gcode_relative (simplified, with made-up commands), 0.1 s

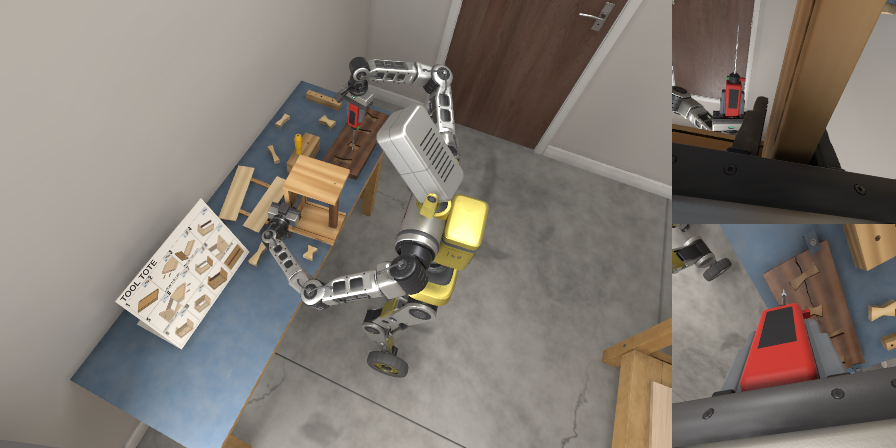R 400 -361 332, 0 0 -100, 95 -32 0, 42. L 523 -54 173, -1 -100 4, 100 -1 -1, 32. Base. Camera 98 781 1473, 16 -50 -85, -94 -34 3

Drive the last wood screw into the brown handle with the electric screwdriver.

T1 G91 G1 X0.0 Y0.0 Z0.0 A0.0 B0.0 C0.0 S31.6
T2 G91 G1 X0.0 Y0.0 Z0.0 A0.0 B0.0 C0.0 S41.9
